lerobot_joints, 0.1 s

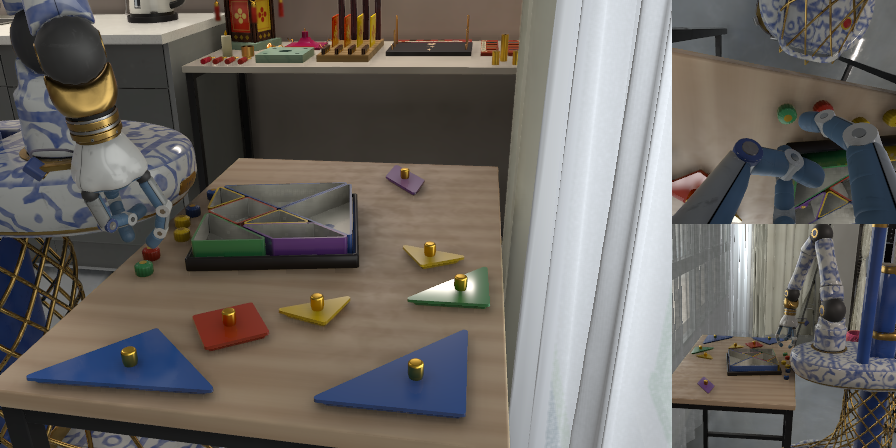R joints 69 19 18 142 4 25 -128, 247 -188 55, 5 15 -99, 30 94 16, 34, tips 0 26 109, 22 12 147, -21 13 146. Torso joints 487. Base. Camera 679 -902 409, -20 90 -40, 98 20 -3
{"j1.pos": 68.9, "j2.pos": 19.1, "j3.pos": 17.9, "j4.pos": 141.8, "j5.pos": 4.4, "j6.pos": 24.9, "j7.pos": -127.9, "grip.pos": 24, "thumb_x.pos": 0.0, "thumb_y.pos": 26.2, "thumb_z.pos": 109.2, "index_x.pos": 21.5, "index_y.pos": 12.1, "index_z.pos": 146.9, "middle_x.pos": -21.0, "middle_y.pos": 12.5, "middle_z.pos": 146.5, "t1.pos": 486.7, "forward.pos": 0.0, "left.pos": 0.0, "turn_left.pos": 0.0}

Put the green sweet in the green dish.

{"j1.pos": 68.2, "j2.pos": 20.0, "j3.pos": 17.1, "j4.pos": 142.0, "j5.pos": 3.5, "j6.pos": 23.9, "j7.pos": -127.1, "grip.pos": 24, "thumb_x.pos": 0.0, "thumb_y.pos": 26.0, "thumb_z.pos": 109.2, "index_x.pos": 22.2, "index_y.pos": 12.4, "index_z.pos": 146.9, "middle_x.pos": -21.0, "middle_y.pos": 12.7, "middle_z.pos": 146.5, "t1.pos": 486.8, "forward.pos": -0.1, "left.pos": -0.1, "turn_left.pos": 0.0}
